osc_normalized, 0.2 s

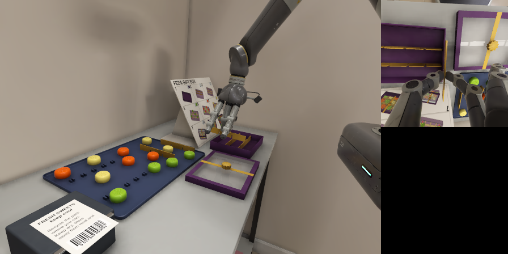R 456 -329 917, 8 10 -99, 17 98 11, 0, tips 0 -12 176, 30 111 168, 0 10 178, -30 112 167. Base. Camera 328 464 1156, 32 -90 -29, -94 -35 6

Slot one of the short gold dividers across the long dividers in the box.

[-0.126, -0.197, -0.058, -0.006, -0.011, -0.001, 1.00, 0.000, 0.000, 0.000, 0.000, 0.000, 0.000, 0.000, 0.000, 0.000, 0.000, 0.000, 0.000, 0.000, 0.000, 0.000]
